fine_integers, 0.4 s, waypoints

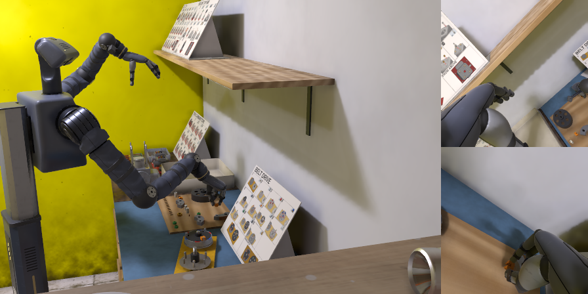R 622 -241 861, -1 0 -100, 89 -46 -1, 4, tips 15 32 125, 16 58 126, 6 44 65, -9 41 58, -21 40 53. L 470 72 1373, 25 -6 -97, -85 46 -24, 96, tips 15 12 123, 21 -106 124, 4 -106 125, -13 -107 122, -28 -104 102. Camera -461 -1789 1609, 56 79 -26, 81 -58 -1
62240,-24068,86096,-26763,-16324,104,412,1486,3227,12462,1562,5848,12605,632,4432,6546,-944,4058,5839,-2125,4008,5316,47017,7201,137261,-15203,25238,-2626,9600,1508,1199,12309,2107,-10571,12422,399,-10625,12528,-1253,-10685,12156,-2815,-10441,10220

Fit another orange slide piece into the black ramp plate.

55471,-30142,88259,-22671,-21227,380,0,1579,4252,12197,1671,4840,12289,626,4419,6482,-949,4086,5785,-2125,4108,5216,46988,7039,137325,-15340,25179,-2477,9600,1508,1199,12309,2108,-10571,12422,399,-10625,12528,-1253,-10685,12157,-2815,-10441,10220
